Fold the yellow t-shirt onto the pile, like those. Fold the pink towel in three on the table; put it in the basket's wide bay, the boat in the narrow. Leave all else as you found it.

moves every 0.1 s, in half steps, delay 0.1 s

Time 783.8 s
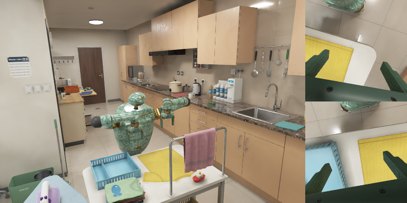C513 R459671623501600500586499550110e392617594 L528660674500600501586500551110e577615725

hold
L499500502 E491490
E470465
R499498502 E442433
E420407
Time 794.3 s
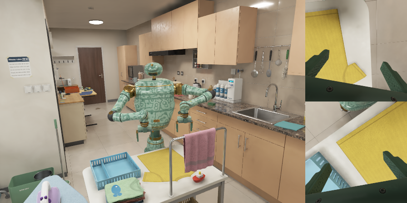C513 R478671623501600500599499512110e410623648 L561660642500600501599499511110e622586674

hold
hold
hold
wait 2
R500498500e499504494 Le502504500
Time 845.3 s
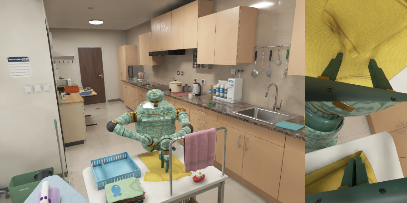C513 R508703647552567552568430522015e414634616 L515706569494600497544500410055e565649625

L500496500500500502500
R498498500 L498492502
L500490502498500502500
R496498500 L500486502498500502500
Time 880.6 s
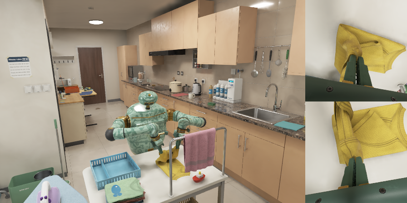C513 R510677580528594518545504411003e422634572 L541677596477597493544504410004e598644653

R517518467505498503500 L517518467508502502500
R519520465505498503500 L519520465507502504500
R520524461505498505500 L520524463507500504500
R520526459507498505500 L520526459508500502500
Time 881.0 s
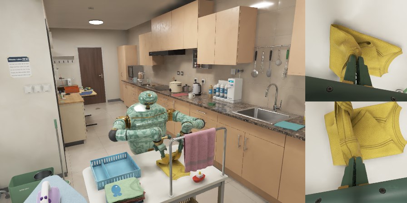C513 R514681573525594523546510412003e428635572 L545682588475597500543511410004e595646649

R523530458507498505500 L521530457508500502500
R522532460507500505500 L521532457508500502500
R522532462505500505500 L520532459508500502500
R519530465505498505500 L517530465508502502500
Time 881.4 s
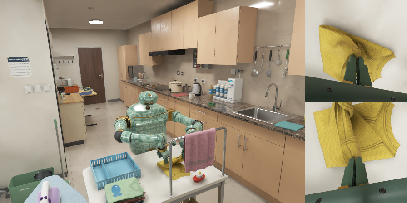C513 R519688563520593529546517413003e438637573 L549689579473596507542518411004e589648643

R516528471505498505500 L514528470506502501500
R513524474504500503500 L513526474504500503500
R513522478504500503500 L513522476504500503500
R510520480 L510520480504500501500
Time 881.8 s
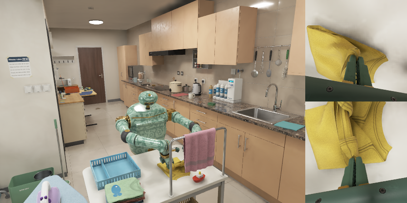C513 R522694557517593534546523414003e449639575 L553695573471595512541523412004e581650638

R509516484502500502500 L507516483502500500500
R507514487502500500500 L505514487502500500500
R506512491502500500500 L504512491502500500500
R503508495502500502500 L503508495502500500500
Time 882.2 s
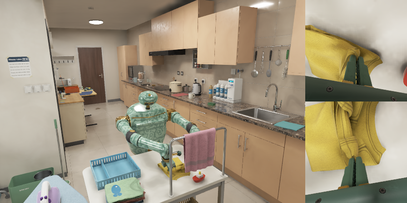C513 R524698554516592536547525415003e457641578 L554699569470594515540526412004e575650634

R503502496 L502504498
hold
hold
R500500502
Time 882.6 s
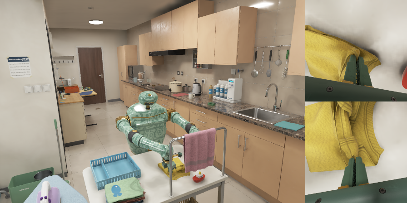C513 R524699553515592537546526415003e461642580 L555700569470594515540527413004e572650632

hold
R500498502500500500521 L500498500500500500520
R500498500
R500498498 L500498498
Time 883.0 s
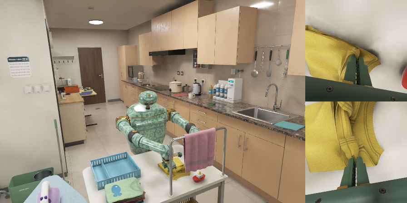C513 R524699553515592537546526415020e461642579 L555700569470594515540527413019e572650632

R500498498 L500498498
R501498496498500498500 L501498496498500500500
R503498495 L503498495
R503498495498500500500 L504496493496500497500
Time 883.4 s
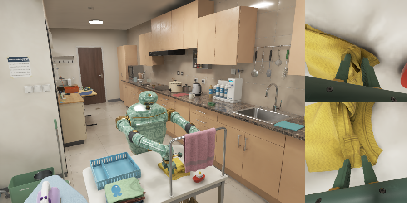C513 R524699552516592536547525415024e461642580 L555700568470594515540526412024e571650632

R504496493495500497500 L504492493495498497500
R504490493491500494500 L503488495491498496500
R501480494487502493500 L503480495485498493500
R503472495484504491500 L503472495484498491500
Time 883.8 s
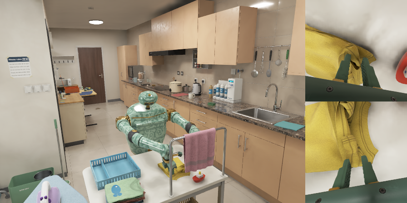C513 R525698550518593532547520414024e460642579 L556698566473596510542521411024e572649632

R503468495484504491500 L503468495483498493500
R501468496487502493500 L503470496487498493500
R500476498493502496500 L502476498491498496500
R500486498496500497500 L502484498
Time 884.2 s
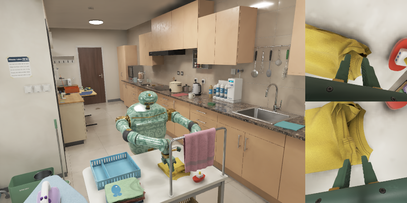C513 R526691549524595521546508411024e452638576 L556692565478598498544508410024e579648636

R500492500498500498500 L500492500498500500500
hold
R500498502
hold
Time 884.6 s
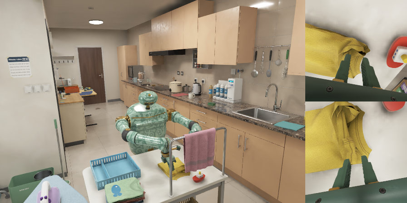C513 R526690549525595520546507411024e450637575 L557691564479598497544507410024e580648637

R499500504498500500488 L498500502500500500488
R496500511496500497500 L492500509496500499500
R493500523495502495500 L486500520490500498500
R491502533492502490500 L482502527488498498500
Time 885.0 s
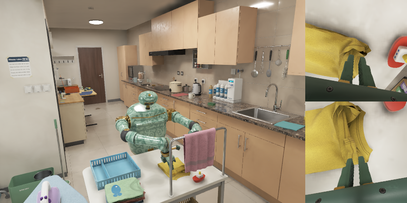C513 R526690550526595518545504411012e448637575 L555691565479598495544505410012e581648637

R491504537490502490500 L478504530486498499500
R488506538488502487500 L475508532482498498500
R490508541487504485500 L475508532480498498500
R490512541488504487500 L478512530482500498500
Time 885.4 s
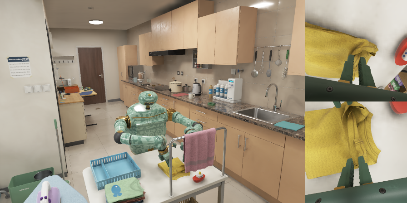C513 R524692558534593509543493410012e437640573 L551692572481597482545493411012e589653645

R493516537490502490500 L479516524486500499500
R494520529492500490500 L482522521488498500500
R495524527494502491500 L484526517490498498500
R496526522495502493500 L487528514492500498500
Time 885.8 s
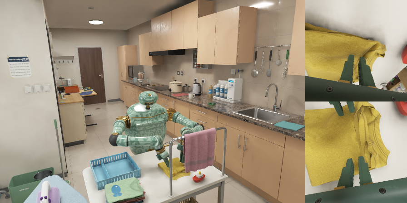C513 R522696565542591501541483410012e428643572 L547696577482594471546482413012e594658651

R496526518495500495500 L490528510494500499500
R497524514495500497500 L495524507494500499500
R498520510496500497500 L495520505494500499500
R499510506 L497510504
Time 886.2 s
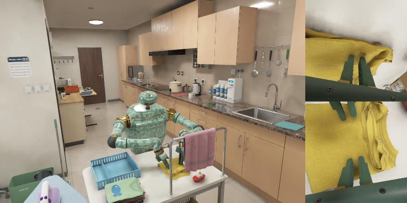C513 R522701568545589498539478411012e425647572 L545702579483593467546478414012e595663654

hold
hold
R500500500
R503500495 L503498495
R504502489 L506500489
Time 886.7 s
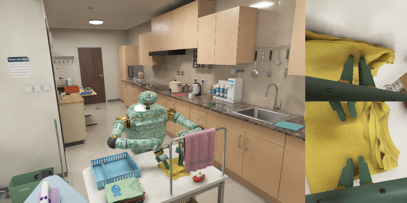C513 R522702569545589498539477411012e424648573 L545703579483593466546477414012e595664655

R507502483 L509500485
R508502481500502500500 L509500485500498500500
R510500480 L509498484
R510500480 L510500482
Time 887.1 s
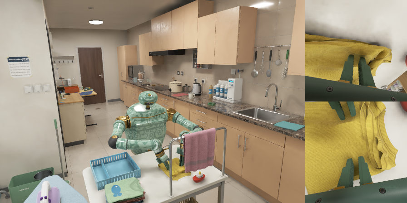C513 R523703565545589498539478411012e426649573 L547703576483593466547477415012e594664654

R510500480502500500500 L510500480500500500500
R511500478 L512500480502500500500
R511500478502500500500 L512498480504500503500
R511500478504498501500 L510498480
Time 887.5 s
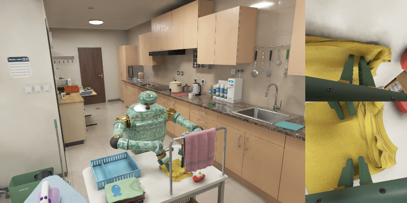C513 R526703560545589499539479410012e429649573 L549703571483593468547479414012e592664652

R510500480 L510498480502502500500
R510500480502500500500 L510498480504502501500
R510500482502500500500 L510498482504500503500
R508498481504500503500 L510500482
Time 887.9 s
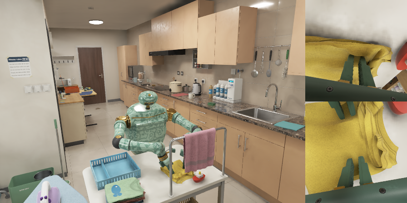C513 R528703555544590502540482410012e433649573 L551703566481594470546482413012e590663649

R507498483 L507500483502500500500
R507500485502500500500 L507498487502500500500
L505498493
hold
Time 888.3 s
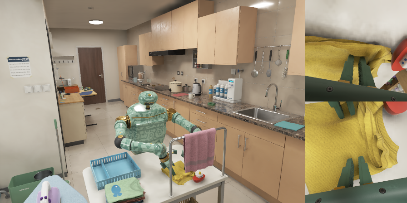C513 R530703552543590504540484410012e437649573 L553704563480594472546484413012e587662646

R500498500 L500498500500500500500
hold
hold
hold
hold
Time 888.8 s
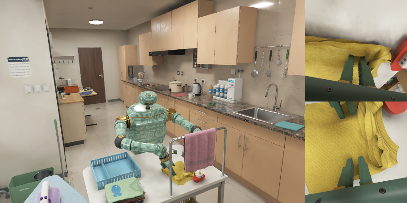C513 R530703552543590504540484410012e437649573 L553703563480594472546484413012e587662646

R497500505500498500500 L497502505
R493502513 L494504511
R492502519 L493502517498500500500
R490502520498500500500 L490500520
R487500522 L489500522498500500500
